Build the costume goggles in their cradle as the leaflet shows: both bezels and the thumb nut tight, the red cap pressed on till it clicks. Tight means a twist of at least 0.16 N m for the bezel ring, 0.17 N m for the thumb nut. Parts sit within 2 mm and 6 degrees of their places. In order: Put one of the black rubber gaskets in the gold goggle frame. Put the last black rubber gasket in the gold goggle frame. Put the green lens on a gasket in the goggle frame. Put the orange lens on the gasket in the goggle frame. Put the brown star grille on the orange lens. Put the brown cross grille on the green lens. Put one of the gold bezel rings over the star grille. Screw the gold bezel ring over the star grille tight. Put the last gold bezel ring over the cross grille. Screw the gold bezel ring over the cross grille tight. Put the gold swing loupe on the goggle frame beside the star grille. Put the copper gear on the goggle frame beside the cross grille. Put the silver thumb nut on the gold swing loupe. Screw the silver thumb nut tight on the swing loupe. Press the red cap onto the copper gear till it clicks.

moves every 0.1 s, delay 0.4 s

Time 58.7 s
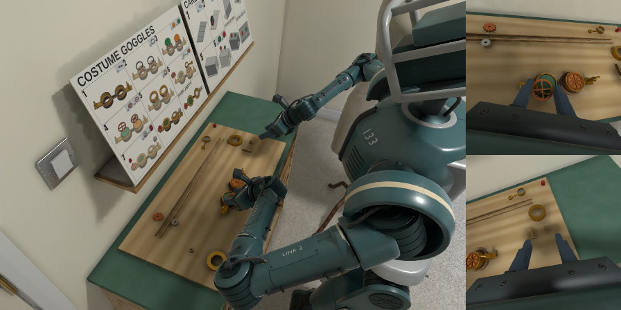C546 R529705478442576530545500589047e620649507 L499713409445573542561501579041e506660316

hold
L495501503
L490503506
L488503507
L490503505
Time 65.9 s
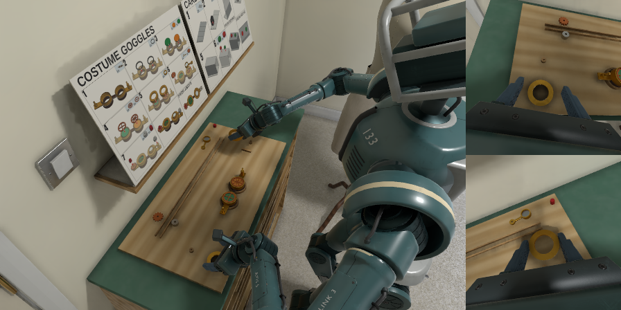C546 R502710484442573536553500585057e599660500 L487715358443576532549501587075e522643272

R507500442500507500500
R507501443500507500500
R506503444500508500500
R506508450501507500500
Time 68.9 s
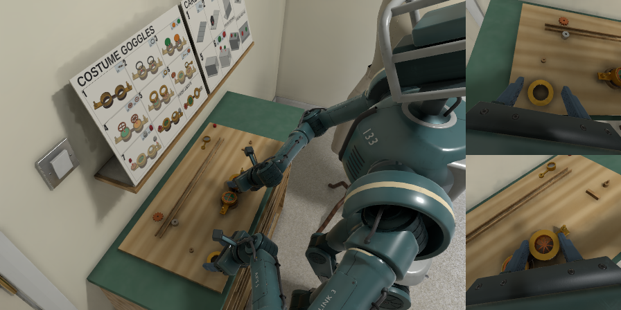C546 R503717431454572551574500567057e572679464 L487715358443576532549501587075e522643272

R500500500500500500500
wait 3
R500500500500500500510
hold
hold
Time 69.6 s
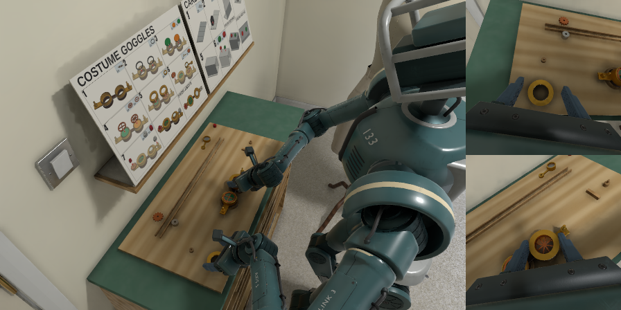C546 R503717431453572551574501567057e572679464 L487715358443576532549501587075e522643272

hold
R500498500500499499500
R501492499499498496500
R501488499499495493500
R500491499499492490500
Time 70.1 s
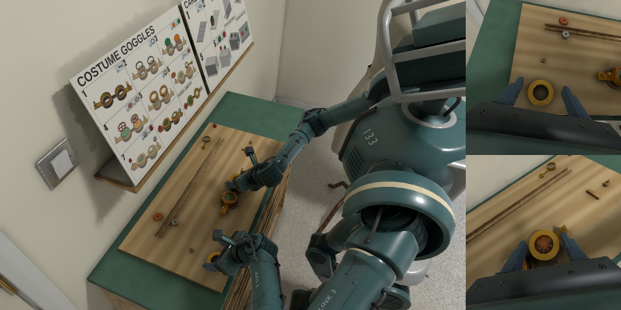C546 R503717431453572551574501567067e572679464 L487715358443576532549501587075e522643272

R500496499498489487500
R501499499497488486500
R501499500497487486500
R501499500497487486500
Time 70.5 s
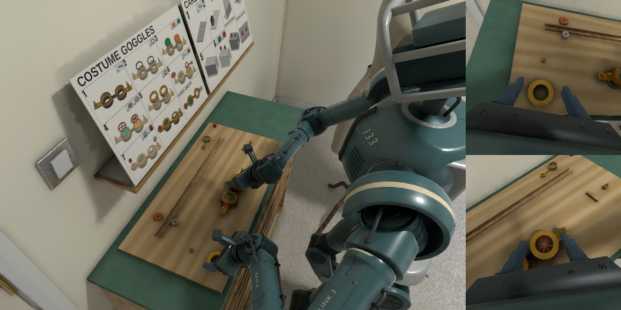C546 R504714430455575549572497570067e571678465 L487715358443576532549501587075e522643272

R500499499497487486500
R500499499496487487500
R501499499495486488500
R501498500495486488500
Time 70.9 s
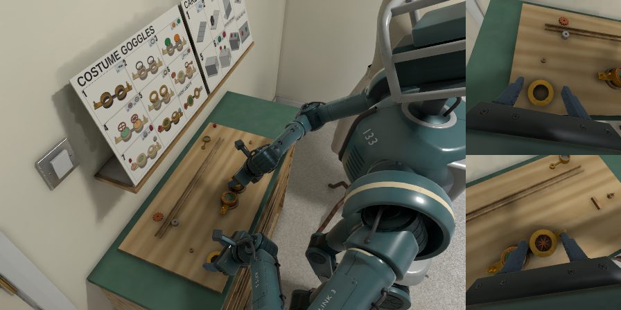C546 R504713430463584540557487581067e569675468 L487715358443576532549501587075e522643272

R501499499495486489500
R500499499495486489500
R501499499494485489500
R501498499494485490500
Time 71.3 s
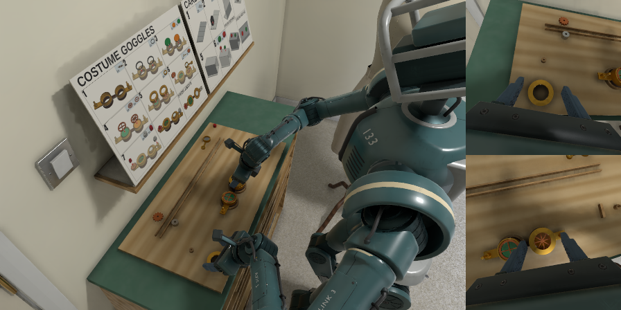C546 R504713430473592529537482591067e568671470 L487715358443576532549501587075e522643272

R501499499494485491500
R500499500493485491500
R500499500493486491500
R500499500493488493500
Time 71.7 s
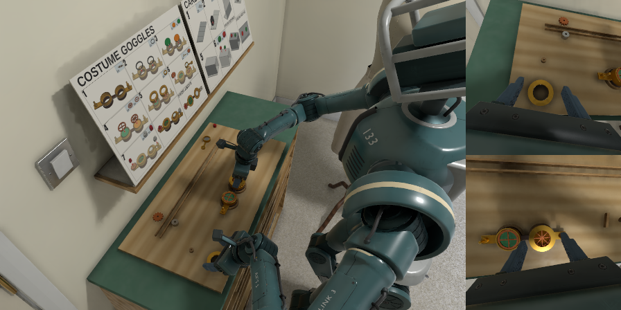C546 R505712429484597518514484598067e566668472 L487715358443576532549501587075e522643272

R501499499494490495500
R501499500496493496500
R500499500498495498500
R500500499
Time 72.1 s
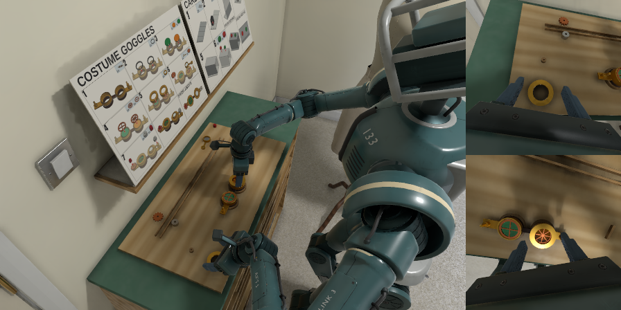C546 R505712429494600507491493599067e565666474 L487715358443576532549501587075e522643272

hold
hold
hold
hold
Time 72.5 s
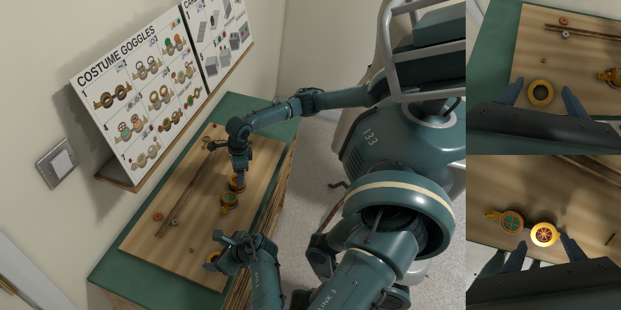C546 R505711429500600500479500598067e565665474 L487715358443576532549501587075e522643272

hold
hold
R499500501
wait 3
R499508502500500499500
R497516503
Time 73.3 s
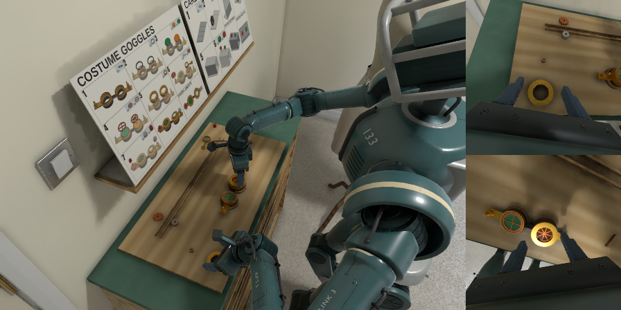C546 R505711429500600500479500598067e565665474 L487715358443576532549501587075e522643272

R498518502
R499513500
R500507500
hold
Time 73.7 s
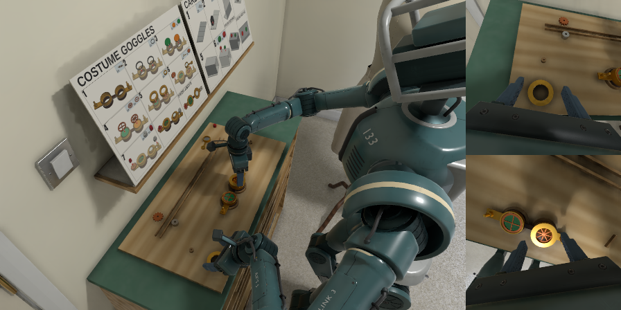C546 R504712429500600500479500598067e565665474 L487715358443576532549501587075e522643272

hold
R500500500500500500488
hold
hold
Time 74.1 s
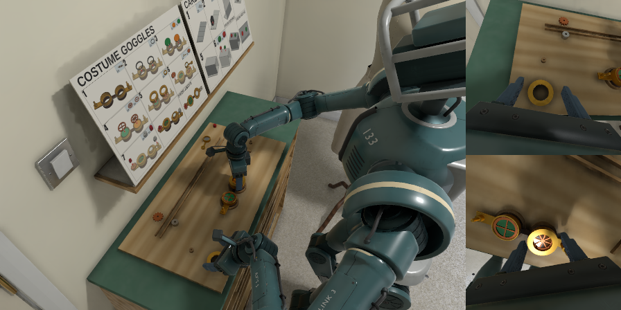C546 R504718430501600500479500598067e565667473 L487715358443576532549501587075e522643272

hold
R500500501500504500500
R500500501500522500500
R500500501501542501500
R500501500501553501500
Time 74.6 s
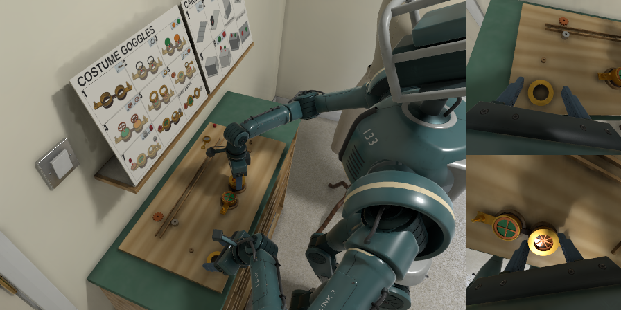C546 R504718430501600500479500598058e565667473 L487715358443576532549501587075e522643272

R500501500501554500500
R500501500501555500500
R500501500501555500500
R500501500501555500500e505515485
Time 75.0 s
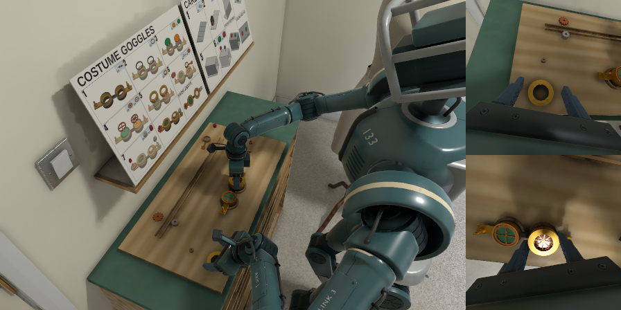C546 R504718430500600500509500600058e566668472 L487715358443576532549501587075e522643272

R500501499501555500500
R500501499502555500500
R500501499501554499500
R500501499501555499500
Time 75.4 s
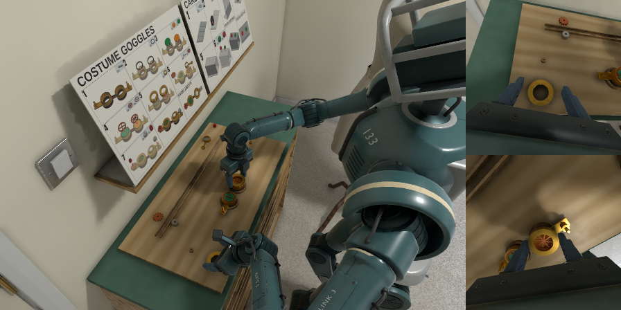C546 R504718430500600500577500564058e568674468 L487715358443576532549501587075e522643272

R500501499501555500500
R500501499501555500500
R499501499501554500500
R499501499501554500500
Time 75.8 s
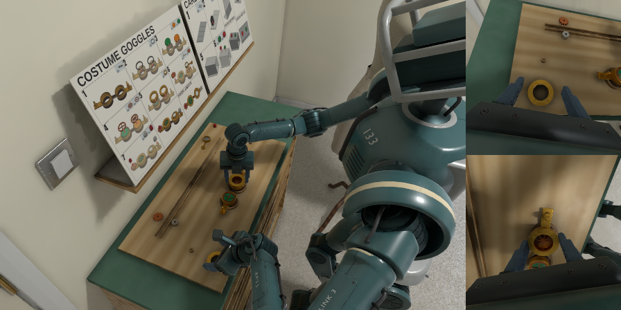C546 R504718430500600501599500489058e570679462 L487715358443576532549501587075e522643272

R499501499501555501500
R499502500501555501500
R499501500501555501500
R499501500502555500500
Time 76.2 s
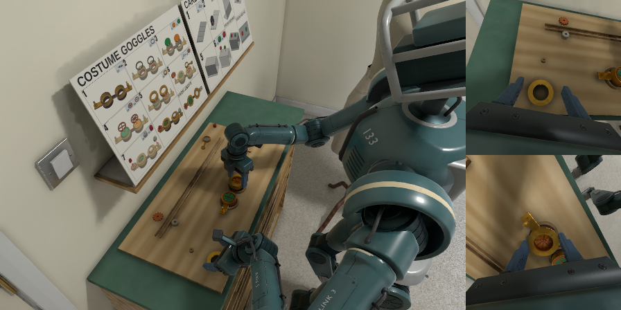C546 R504718430501600501570500428058e572684454 L487715358443576532549501587075e522643272

R499502500502555500500
R499501500502554500500
R500501500501555500500
R500501500501554500500
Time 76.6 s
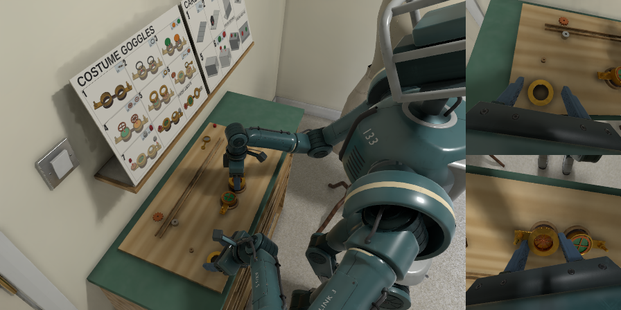C546 R504718430501600500488500401058e573687445 L487715358443576532549501587075e522643272

R500501500502555500500e501501485
R500501500502555500500e501501495
R500501500502555499500e500500499
R500501500501555499500e500500500
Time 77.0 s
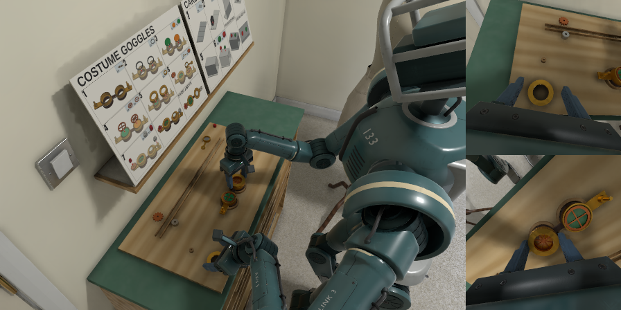C546 R504718430501600500421501439058e574689435 L487715358443576532549501587075e522643272

R501501500501551500500e501500503
R501501500501534500500
hold
R500501500
